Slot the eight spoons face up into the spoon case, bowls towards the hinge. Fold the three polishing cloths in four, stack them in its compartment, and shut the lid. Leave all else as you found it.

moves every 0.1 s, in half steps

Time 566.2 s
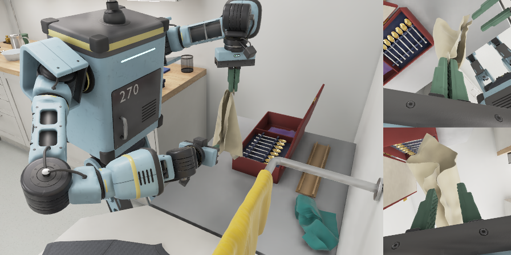C531 R513636447541534585410500544030e421607368 L531593460500600500401500488002e546557533

R507506514e514498502
R507506514
R507506514
R507506514
R507506514
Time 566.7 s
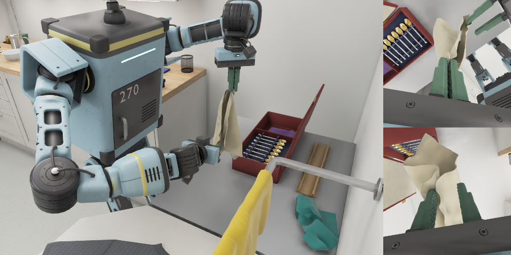C531 R515637451541534585410500544030e425607369 L531593460500600500401500488002e546557533

R506506513
R506506513
R506506513
R504504509
R503502505
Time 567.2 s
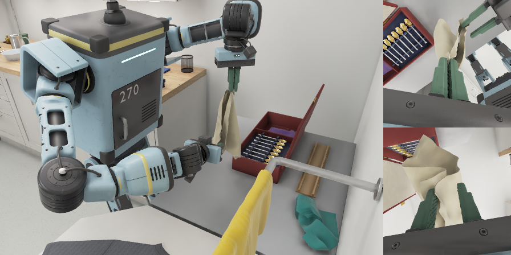C531 R517639454541534585410500544030e428608370 L531593460500600500401500488002e546557533

hold
hold
hold
hold
hold
hold
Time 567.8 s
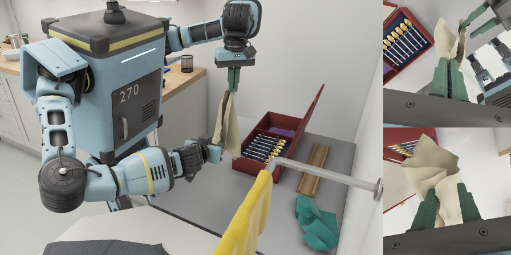C531 R517639454541534585410500544030e428608370 L531593460500600500401500488002e546557533

hold
hold
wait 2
R501500502500500500494
R503500501500500500482
R504502500
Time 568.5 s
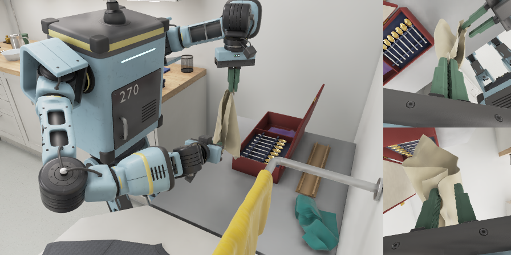C531 R517639454541534585410500544015e428608370 L531593460500600500401500488002e546557533

R507502501500500500493
R507500501
hold
R502500499
R502502499500500500495
